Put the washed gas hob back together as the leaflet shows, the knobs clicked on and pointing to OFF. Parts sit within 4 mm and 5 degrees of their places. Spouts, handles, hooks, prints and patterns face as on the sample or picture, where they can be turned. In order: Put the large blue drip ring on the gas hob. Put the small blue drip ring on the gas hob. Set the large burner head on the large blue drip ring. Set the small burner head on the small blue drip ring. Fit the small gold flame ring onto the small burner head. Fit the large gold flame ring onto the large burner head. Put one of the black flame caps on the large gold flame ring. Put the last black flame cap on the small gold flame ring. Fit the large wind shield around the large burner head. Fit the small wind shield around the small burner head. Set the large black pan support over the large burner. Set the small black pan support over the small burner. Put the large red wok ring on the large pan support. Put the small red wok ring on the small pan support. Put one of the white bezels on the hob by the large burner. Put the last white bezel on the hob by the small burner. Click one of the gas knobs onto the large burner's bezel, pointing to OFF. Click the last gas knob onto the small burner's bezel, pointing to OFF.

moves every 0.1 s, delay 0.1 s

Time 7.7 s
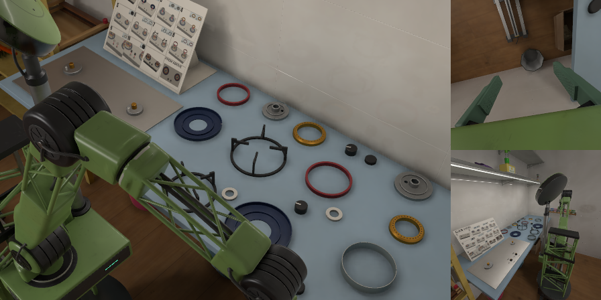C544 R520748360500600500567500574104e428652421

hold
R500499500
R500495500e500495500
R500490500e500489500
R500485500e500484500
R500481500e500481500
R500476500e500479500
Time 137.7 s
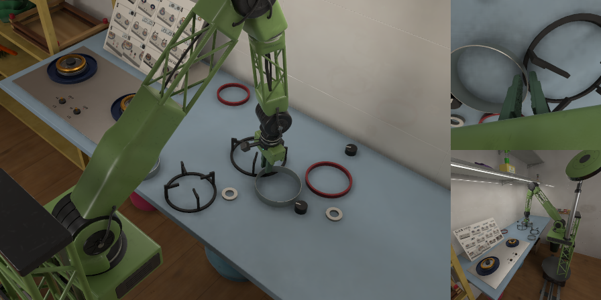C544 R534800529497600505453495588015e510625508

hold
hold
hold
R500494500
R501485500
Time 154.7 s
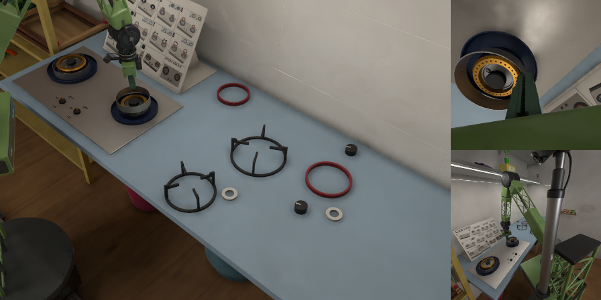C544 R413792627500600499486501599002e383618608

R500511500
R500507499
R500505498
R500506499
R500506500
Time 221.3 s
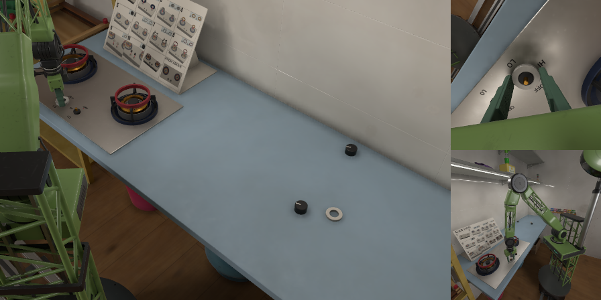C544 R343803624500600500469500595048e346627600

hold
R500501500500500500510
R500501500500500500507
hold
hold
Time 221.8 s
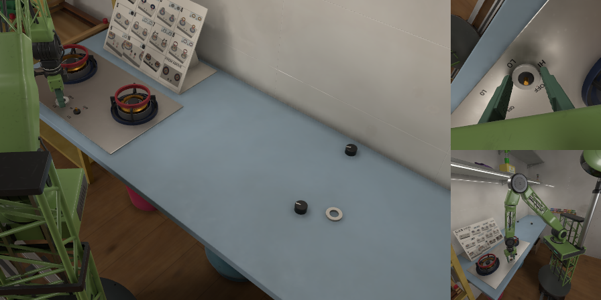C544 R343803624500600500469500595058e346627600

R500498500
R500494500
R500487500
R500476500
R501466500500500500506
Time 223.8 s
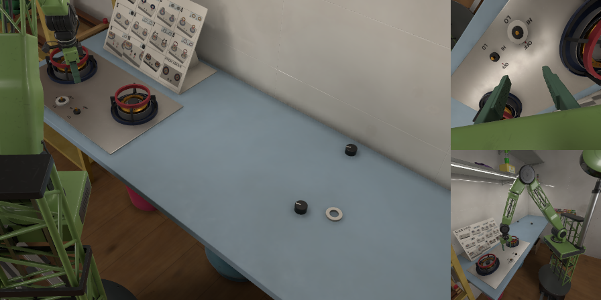C544 R366779630500600500465501594062e366611580

B475473456
B472467449
B469461442
B467455436
B467449431
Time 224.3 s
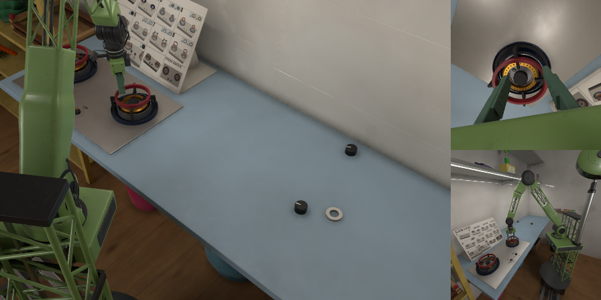C544 R412779612500600500482500598062e397611566

B467444427
B468440424
B471437423
B475435423
B480435424
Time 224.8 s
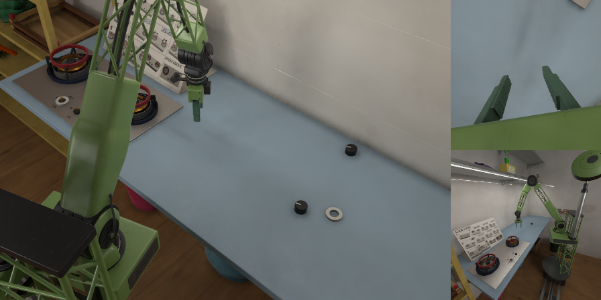C544 R484779573500600500511500599062e456611532

B484436425
B488438428
B492441433
B496446438
B499453444
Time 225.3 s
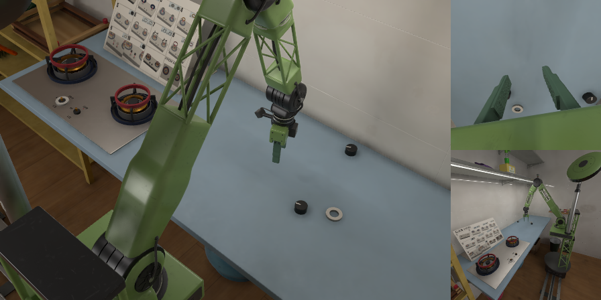C544 R548779524500600500537500593062e510611491

B501459451
B502466458
B502473467
B503481476
B502489485
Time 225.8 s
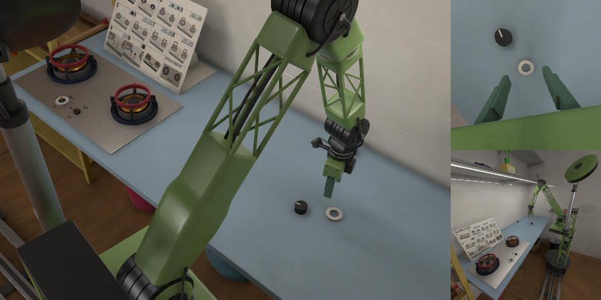C544 R581779491500600500552500586062e541611461

B500495494
hold
hold
hold
hold
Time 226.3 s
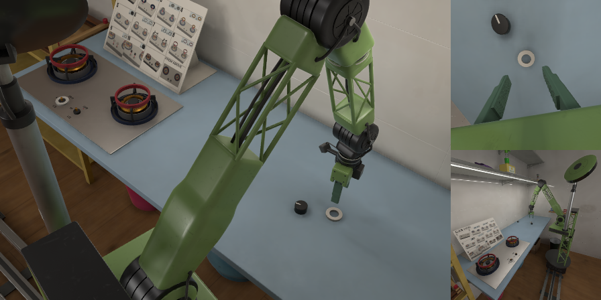C544 R584779487500600500553500585062e545611457

hold
R500507500
R500516501
R500531502
R499541501
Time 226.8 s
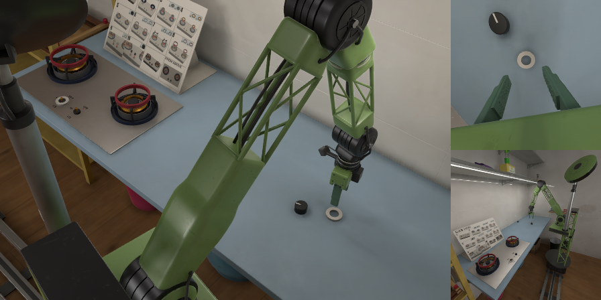C544 R584784487500600500553500585062e547613459

R499542501
R499536500
R500524500
R500514500
R499509500
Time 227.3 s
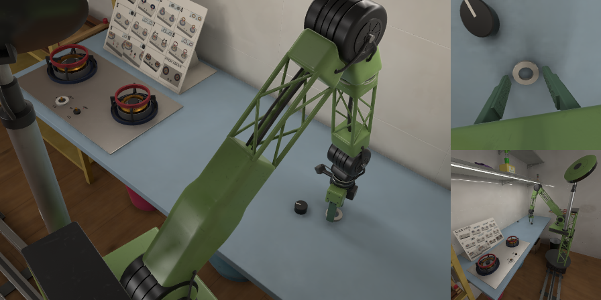C544 R584802488500600500553501585062e559627468

R499507501501500500460
R500504501501500500460
R501501499500500500460
R501500499500500500460
R500500500500500500490
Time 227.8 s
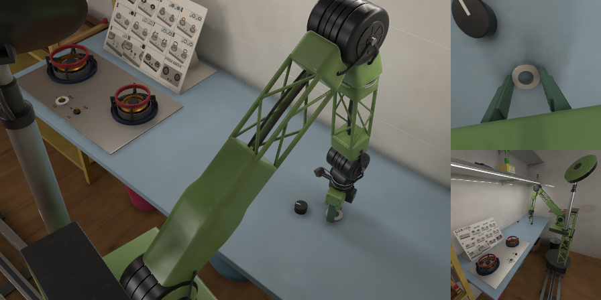C544 R584805488500600500553500585048e561629470

R500500500500500500490
R500500500500500500490
hold
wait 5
R499500501
hold
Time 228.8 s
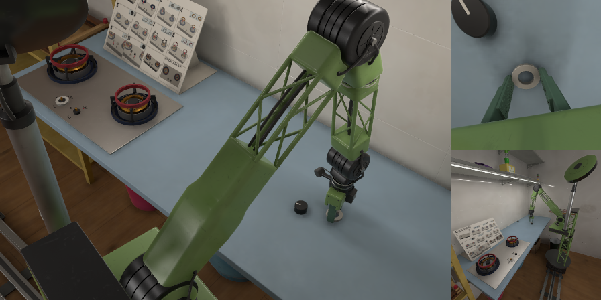C544 R584805488500600500553500585048e561629470

R500500500
hold
hold
R500495500
R500488500
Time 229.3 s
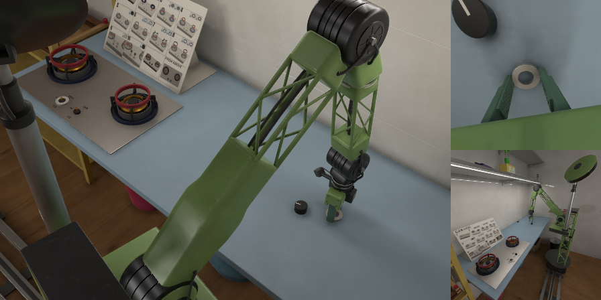C544 R584804488500600500553500585048e561629470

R500478500
R500470500
R499461500
R497457502
R491462506499498500500
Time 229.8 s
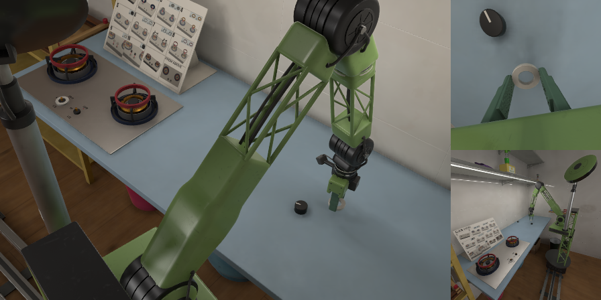C544 R584789488500600500553500585048e552619463

R486471509499497500500
R486484509500497500500
R489494506
R494500504
hold
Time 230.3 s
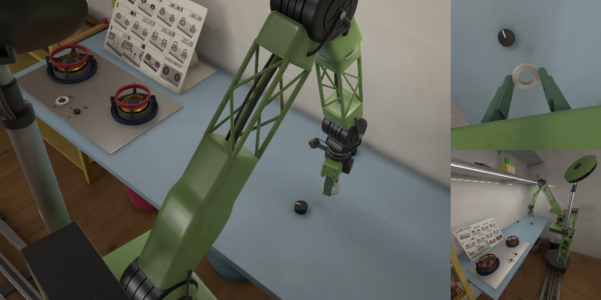C544 R578778492500600500550500587048e540610460

hold
hold
B500502502
B499505509
B498510518
B498515528
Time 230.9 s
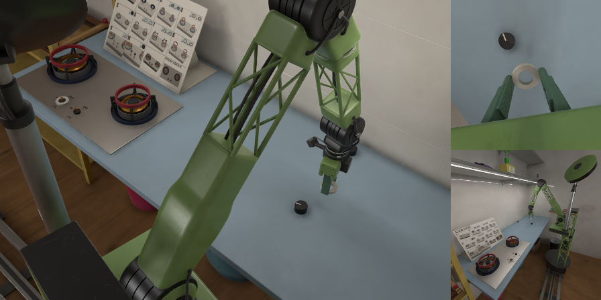C544 R576778494500600500549500587048e539610462

B497520537
R500500500 B497525546
B497531554
B498535561
B500539566
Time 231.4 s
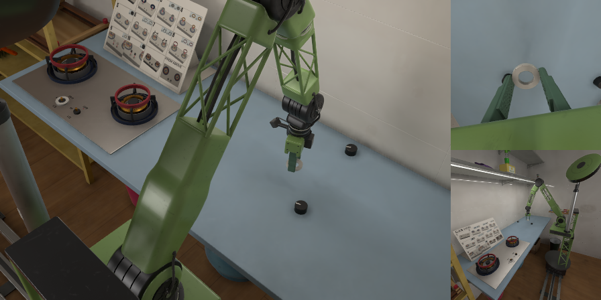C544 R549778519500600500535500594048e517610482

B501542571
B503545575
B507547579
B510548580
B512547580
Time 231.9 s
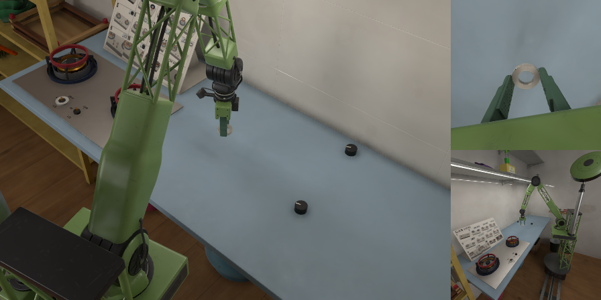C544 R493778560500600500508500600048e473610515

B515546580
B518543578
B520540575
B520537570
B520533565
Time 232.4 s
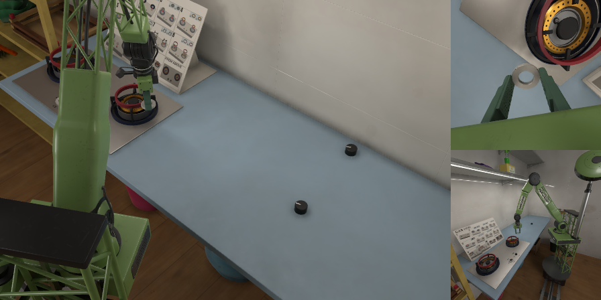C544 R426778591500600500479500598048e420610543

B519527559
B518523552
B516518544
B513514535
B509510526
